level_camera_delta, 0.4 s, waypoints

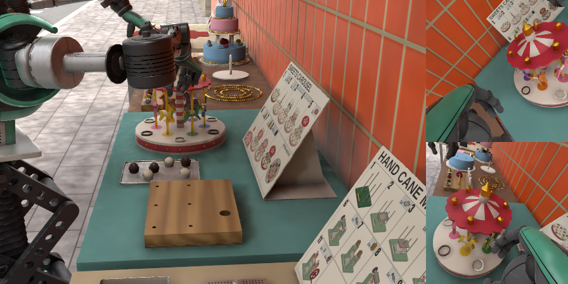R -109 387 1399, -27 95 15, 49 0 87, 40, tips 15 19 124, 24 74 125, 7 75 125, -10 40 66, -21 39 60. L -260 347 1799, 0 100 0, -98 0 20, 33, tips 16 -23 124, 24 -71 126, 6 -71 125, -10 -40 65, -22 -39 59. Base. Camera 573, 0 37 93, 100 1 0

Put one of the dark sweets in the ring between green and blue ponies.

R532625445508494515499t500500500i500499500r500500499l500500500 L500500500500500500499t500501499m500500500r500500500l501500499 B500500500
